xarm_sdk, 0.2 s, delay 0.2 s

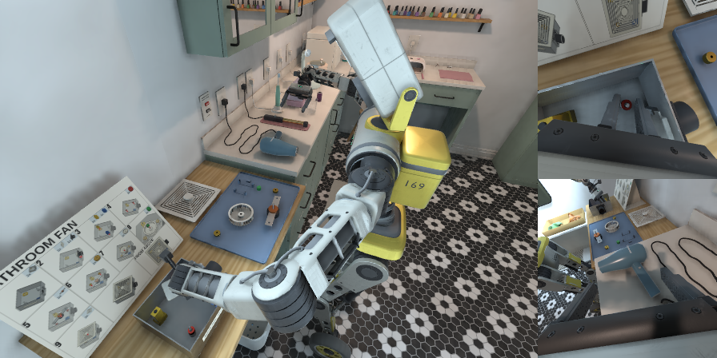R 442 -464 241, 14 81 -57, 98 -17 0, 110. L 481 429 39, 42 -28 -86, -56 -83 0, 25. Base. Camera 101 685 773, 29 -71 -64, -93 -38 0
right.set_servo_cartesian([441.9, -464.2, 240.6, -180.0, -55.0, 79.9])
right.set_gripper_position(850)
left.set_servo_cartesian([481.0, 428.8, 38.7, -179.8, -30.1, -34.1])
left.set_gripper_position(196)
base.move(0.0, 0.0, 0.0)

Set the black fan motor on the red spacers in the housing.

right.set_servo_cartesian([441.8, -464.2, 240.5, -180.0, -55.0, 79.9])
left.set_servo_cartesian([472.7, 401.8, 105.2, -179.8, -28.6, -36.3])
